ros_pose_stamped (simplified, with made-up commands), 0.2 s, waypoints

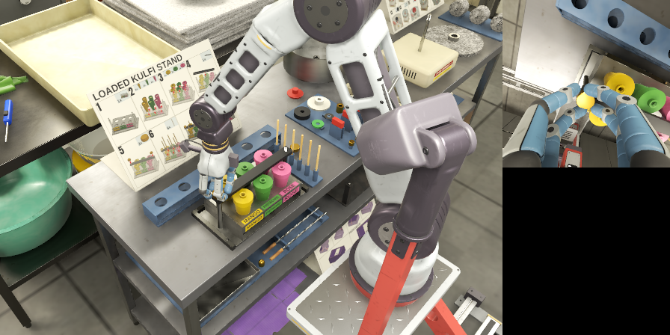R 646 120 145, 0 0 -100, 43 -90 0, 4, tips 19 -16 148, 18 5 144, -18 15 147, -18 -7 145. Camera 36 609 992, 51 -50 -70, -70 -72 0
pose: {position: {x: 0.6458, y: 0.1202, z: 0.1455}, orientation: {x: -0.976, y: -0.219, z: -0.001, w: 0.001}}
gripper: {position: 0.0043}
thumb: {thumb_x: 0.0189, thumb_y: -0.0156, thumb_z: 0.1476}
index: {index_x: 0.0184, index_y: 0.0046, index_z: 0.1441}
middle: {middle_x: -0.0184, middle_y: 0.0146, middle_z: 0.1470}
ring: {ring_x: -0.0184, ring_y: -0.0070, ring_z: 0.1451}

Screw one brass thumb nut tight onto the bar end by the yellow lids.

pose: {position: {x: 0.6449, y: 0.1202, z: 0.1478}, orientation: {x: -0.976, y: -0.216, z: -0.001, w: 0.001}}
gripper: {position: 0.0273}
thumb: {thumb_x: 0.0189, thumb_y: -0.0203, thumb_z: 0.1470}
index: {index_x: 0.0184, index_y: 0.0247, index_z: 0.1458}
middle: {middle_x: -0.0184, middle_y: 0.0211, middle_z: 0.1470}
ring: {ring_x: -0.0184, ring_y: -0.0239, ring_z: 0.1456}
